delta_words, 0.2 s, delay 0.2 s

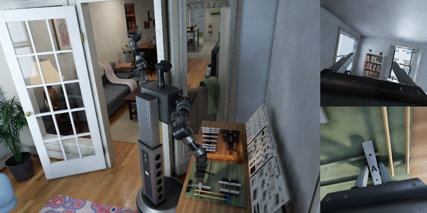R 219 1215 1277, 0 100 0, -30 0 -95, 32. L -265 214 2265, -2 -33 -94, -100 3 1, 110. Base. Camera 1241, -3 40 91, 100 6 0

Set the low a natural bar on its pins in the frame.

R down 2 close 20 L right 0 B500500500
